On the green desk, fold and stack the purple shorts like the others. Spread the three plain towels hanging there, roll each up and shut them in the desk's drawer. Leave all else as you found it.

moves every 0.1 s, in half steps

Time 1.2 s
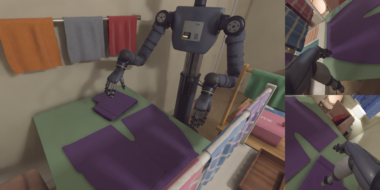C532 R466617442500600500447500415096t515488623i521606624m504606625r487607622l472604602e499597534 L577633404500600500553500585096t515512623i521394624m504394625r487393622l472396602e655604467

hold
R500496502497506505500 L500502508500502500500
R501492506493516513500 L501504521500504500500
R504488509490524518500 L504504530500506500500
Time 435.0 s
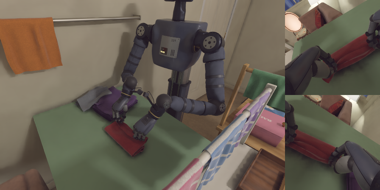C532 R476647412515598489424504436000t517546622i520560626m504561625r488555622l472556609e475620511 L500646385490598518576496564000t516457624i521446625m503442626r487449622l472448609e601616408

R510520509m501491497 L510524509
R503506503
Rr500499500
Rt502519490i500484494
Rm500491496
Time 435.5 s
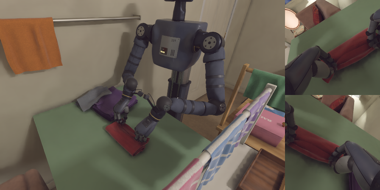C532 R478649414516598491424507436000t517546622i521559626m504561626r488554622l472556609e476621512 L502649386492598520576493564000t516458624i521446625m503442626r487449622l472448609e602617408

hold
hold
L498500500
hold
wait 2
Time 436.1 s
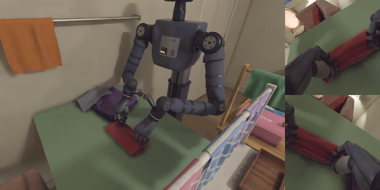C532 R478649414516598491424507436000t517546622i521559626m504561626r488554622l472556609e476621512 L501649386492598520576493564000t516458624i521446625m503442626r487449622l472448609e601617408

R507514506500500498500 L502514500500500498500
R514528511503500497500 L504528501503500497500
R513526513503500497500 L505526505503500497500
R512518511503500497500 L507518506503500497500t500495498
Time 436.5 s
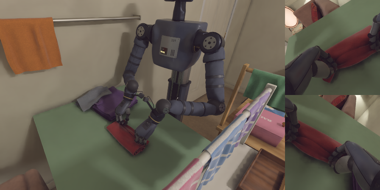C532 R480654416518598493424509436000t517546622i521559626m504561626r488554622l472556609e477622514 L502654386494597522576491564000t516458624i521447625m503442626r487449622l472448609e601617409

R508510508500500500500t500513494i499487495m500492497r499501500l500501500 L509510506500500500500t500498499i500501500m501503499r500499500l500498500
R509504506497500503500t499498500i499495498m500497499r499505500l500505500 L510504509495500503500t499503500i500497501m501500500r500494500l499494500
R507500506495502505500t498489502i500501499m500499499r500507500l500506500 L512502509494500507500t499508501i500493501m500498500r500492500l500492500
R505498505495502505500t498487502i500503500m501501500r500507500l500506500 L512500511494500507500r500492500l500494500
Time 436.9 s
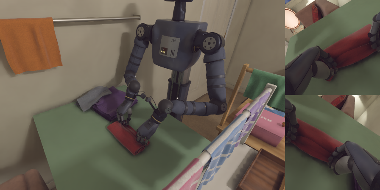C532 R482655417516598490423506436004t516539623i521558624m504559625r487559621l472561609e479622516 L504655388491598519577495564006t515463624i521444625m504441626r487443622l472441609e605618411

R507498506494500507500t498486502i500507501m501504500r500506500l500506500 L514500511494500507500t499510500i500489500m500495499r500492500l501493500
R509500506t500492501r500504500 L514500511t500504500i501493500m500497499r500496500
R512502509503500495500t500495500i500504500m500504500r500504500l500505500e496500501 L515500514503500497500t500505500i501490500m500495500r500494500l500493500
R514500511511500488500t500497500i500503500m499504500r500504500 L519500517511500488500t500503500i500492500l500495500
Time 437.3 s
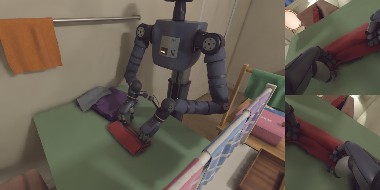C532 R484655419516598491423507436021t515529624i521565625m504564625r487565621l472567610e479623518 L508655391491598519577495564021t515470625i521433625m504435625r487436622l472434609e609618413

R517500514514500485500t500497500i500504500m499504500r500504500l500504500 L519500517514500483500t500504500i500495500m500496500r500495500l500495500
R521500517514500483500t500496500i500504500m500504500r500504500l500504500 L519500517514500483500t500504500i500497500m500496500r500496500l500496500
R519500517514500483500i500503500m500503500r500503500 L517502514514500483500t500504500i500498500m500496500r500496500l500496500
R514500511514500485500t500496500i500503500m500503500r500503500l500503500 L512500509514500485500t500505500m500495500r500496500l500496500
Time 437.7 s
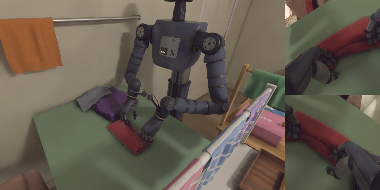C532 R488655423529596501425523438029t515525624i521569625m504569625r487569621l472571610e480623516 L512655394503595530575478563030t515475624i521429625m504430625r487430622l472429609e608617411

R505496505506500493500t500496500i500503500m500503500r500503500l500504500 L505496505506500493500m501495500r500496500l500496500
R500492500497498503500t500496500i500504500m500504500r500504500l500504500 L500492502497500503500t500504500i500498500m501494500r500496500l500496500
R498486500494500509500t500496500i500504500m500504500r500504500l500504500 L498486500494500507500t500504500i500497500m501494500r500496500l500496500
R497482497494500509500t500497500i500504500m500504500r500504500l500503500 L497482497494500509500t500504500i500496500m500495500r500496500l500496500
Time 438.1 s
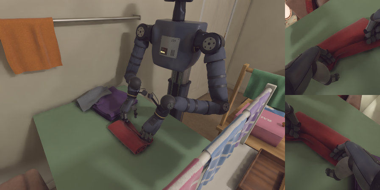C532 R488652423526596499425520437038t515520624i521574625m504574625r487574622l472576610e480623516 L512652395501596528575480563040t514480624i521426625m505423625r487425622l472424609e608617411

R493476494492500508500t500496500i500504500m500504500r500504500l500504500 L492476492492500508500t501505500i500496500m499498500r500496500l500496500
R488472489492500508500t500496500i500503500m500503500r500503500 L488472489492500508500t501505500i500496500m499499500r500496500l500496500
R483468486494500509500t501495500i500504500m500504500r500504500l500504500 L483468486494500509500t500504500i500496500m500498500r500496500l500496500
R481468485494500507500 L483468486494500507500
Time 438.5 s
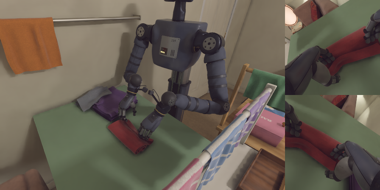C532 R485646420520598494424512436048t515515624i521578625m504578625r487579622l472581610e479622514 L509646392495597523576489564049t515485624i521421625m504421625r487420622l472418609e608617410

R488480489495500505500 L488480491m500499500
Rt500499500 L495494497498500502500t500501500
R500500500500500500500 L500500500
hold
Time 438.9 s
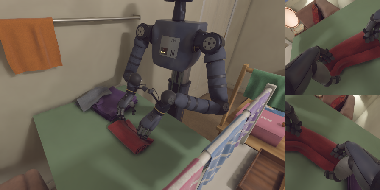C532 R484645419519598493424510436050t515514624i521579625m504579625r487580621l472582610e478622513 L508644391494597522576491564051t515486624i521420625m504420625r487420622l472418609e606617409

hold
hold
R485500484498498500500t500497500i500503500m500504500r500504500l501504500 L484502488t500503500i500497500m500497500r500497500l500497500
R472500471496498499500t500496500i500504500l501505500 L470502477502498502500t500504500i500496500m500496500r500496500l500496500
R466500468496498499500t500494500i500506500m500506500r500506500 L465500474t500506500i500494500m500494500r500495500l501497500
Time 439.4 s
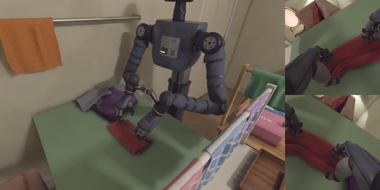C532 R481645416519598492424509435055t515512624i521582625m504582625r487583622l473585610e476621512 L505644389493597522576491564055t515488624i521418625m504418625r487417622l472415609e603617408

R468502468496498499500t500497500i500503500m500503500r500503500l500502500e481490483 L468500476500496502500t500504500i500497500m500497500l500497500
R472502471496498499500t500494500i500506500m500506500r500506500l500505499 L471500481499496504500t500506500i500495500m500495500r500494500l500495499
R475502476496498499500t500497500i500503500m500503500r500503500l500504499 L475502482t500503500m500497500r500497500
R478500479494498499500t500494500i500506500m500506500r500506500l500505498 L477502483499498504500t500506500i500494500m500494500r500494500l500495498
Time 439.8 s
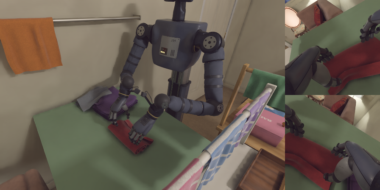C532 R475645409520597490426508434067t515506624i521588625m504588625r487589622l473591609e473619508 L498645384491597522575492566067t515494624i521412625m504412625r487411622l472410609e597617407

R481502483494498499500t500497500i500503500m500503500r500503500 L481502485499496504500t500503500i500497500m500497500r500497500l501499500
R484502488496498501500t500493500i500507500m500507500r500507500l500505498 L486502489t500507500i500494500m500493500r500493500l500497499
R490504491496498501500i500505500 L492504492500498502500l500497499
R493510494498498500500 L493508494502498502500l500496498
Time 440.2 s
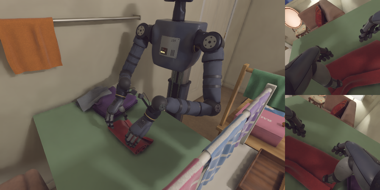C532 R471646406521597486427506432080t515499624i521595625m504595625r487595622l472596607e472619508 L495646381489597522573494568080t515501625i521406625m504405625r487405622l473407608e594617407

R495516495500500498500t500499500m501500500r501500500 L495516497502498498500m500499500r501500500l500496498
R497524495503500497500 L497524497
R497532497t500501500r500499500 L497532497502500498500i500501500r500501500l499498499
R498538500502500498500i500499500 L498538498502500498500t500499500m500501500
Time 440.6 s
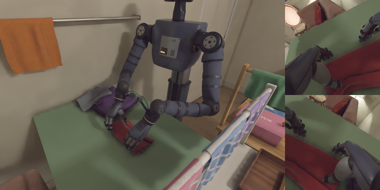C532 R470651405522597488427508432082t515498624i521595625m505595625r488596622l473596606e472619507 L493651380489597523573492568082t515502624i521405625m504404625r488404622l473407608e593617407

R500538500m499500500 L500538498502500498500l499497499
R500522498500500498500 L500524500500500498500
R500506500
Li500499500
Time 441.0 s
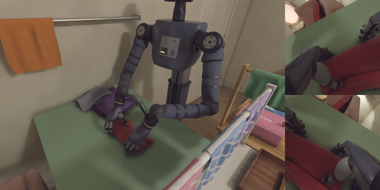C532 R470656405524596489427510432081t515499624i521595625m504595625r487595622l473596606e473619508 L493656380491597524573490568080t515501625i521406625m504405625r487405622l472404607e593618408

hold
Rt500503500i500497500m500497500r500497500l500497501 Lt500497500i500502500m500503500r500503500l500502501
Rt500505501i500498500m500499500r500494500l500495502 Lt500496500i499504500m500501500r500507500l500505502
R502500500500500502500t500503500i500497500m500497500r500497500l500499500 Lt500498500m500503500r500502500l500503501
Rt500503500i500499500m500499500r500495500l500496501 L502500500500500502500t500499500m500501500r500505500l500505502
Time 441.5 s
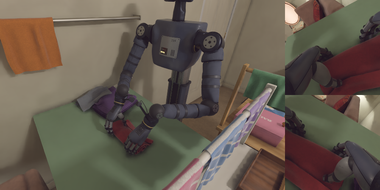C532 R470656405523597489427509432075t515502625i521592625m504593625r487591622l473593608e473619508 L493656380491597524573490568075t515498625i521409625m504407625r487410622l472408608e593618408

Rt500508500i500496500m500498500r500497500l500497501 L502498502t500493500i500505500m500503500r500504500l500504501
R502498500498500502500t500514500i500493500m500496500r500496500l500496501 Lt501487500i500507501m500504500r500505500
Rt500515500i500492500m500495500r500497500l500497501 L500498500498500502500t501485500i500508501m500505500r500503500l500503500
R500498502t501513499i500492500m500493500r500495500l500496500 L502498500t501487499i500508500m500507500r500505500l500504500
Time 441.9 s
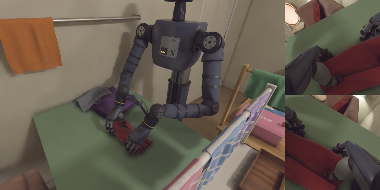C532 R470656405522597488427508432058t515514625i521585625m504589625r487587622l473588609e474620508 L494656380489597523573492568059t516487625i521415626m504412625r487414622l472413609e593618409

R500496502498500502500t501511499i500492500m500492500r500493500l500493500 L502496500498500502500t500489499i500508499m500507500r500507500l500506500
R500494500497500503500t500510498i500491499m500491499r500492500l500492500 L500494500497500503500t500490499i500509499m500508500r500508500l500507500
R500494500497500503500t500509498i500491499m500492499r500492500l500492500 L500494500497500503500t500491498i500509499m500508499r500509500l500508500
R502494500t500508498i500492499m500492499r500492500l500493500 L502496500t500492498i500508499m500508499r500508500l500507500
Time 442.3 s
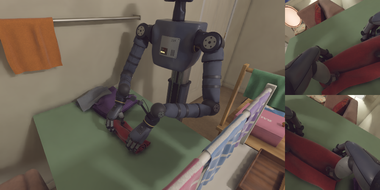C532 R470655405520597486427505432036t516526623i521575625m504579625r487578622l473579609e474620509 L494655380487597521573495568037t516475623i521426625m504421625r487423622l472422609e594618409

R502494502498500502500t500506499i500494500m500494500r500493500l500494500 L502494500498500502500t500493498i500507499m500507499r500507500l500507500
R500494500497500503500t500506499i500494499m500495500r500494500l500495500 L500494500497500503500t500494499i500506499m500506500r500505500l500505500
R500494500497500503500t500506499i500495499m500496500r500495500l500496500 L500494500497500503500t500495500i500506500r500504500l500504500
R500492500497500503500t500507499i500494499m500496500r500496500l500496500 L500492500497500503500t500494499m500503500r500504500l500503500
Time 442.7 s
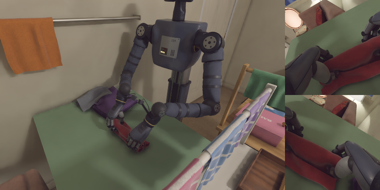C532 R471653405519597484427503432025t516530622i521569624m504572624r488570622l472572609e474620510 L494653380486597519573497568025t516470622i521431625m504429624r487430622l472429609e595618410

R500494502m500496500r500497500l500496500 L502492500t500493499i500506499m500504500r500504500l500504500
R500494502498500502500t500507499i500495500r500497500 L502494500498500502500i500507499m500504500r500504500l500504500
R500494502497500503500i500495500m500497500r500497500l500497500 L500494500497500503500t500493499m500504500r500504499
R500494502497500503500t500507498i500494499m500497499r500497500l500497500 L500494502497500503500t500493498i500507498m500504499r500504499l500503500
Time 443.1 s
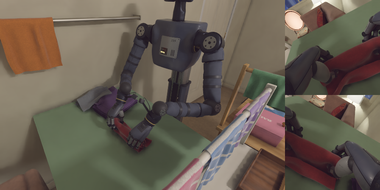C532 R470652405516597482427500432019t516533623i521567625m504568625r488566622l472568609e474620511 L494652380483597518573500568020t516468623i521433625m504432625r487434622l472433609e597618410

R502496500497500503500t500508498i499494499m500496500r500497500l500497500 L502496500497500503500t500492498i500508498l500503500
R502496500i499494499r500497500l500497500 L502496500497500503500m500503499r500503500
R500496500498500502500m500497500 L500496500497500503500t500492498
Rt500508498i500494499m500497499r500497500l500498500 L500498500
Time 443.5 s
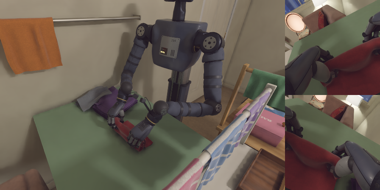C532 R471651405515597480427497432016t516534623i520565625m504566625r487563622l472564609e474620512 L494651380481597516573503568019t516468623i521434625m504434624r487437622l472436609e598619411

Rt500509498i500494499m500497499 Lt500491498m500503500r500502500l501501500
Rm500497499l500498500 Li500507499
Rt500510497i500493498m500496499r500498500 Li500508498
Lt500490497m500504499r500503499l500501500
Rr500498500 Li499509498l500502500
hold
Rl500499500
Lr501503500
Lt500489497
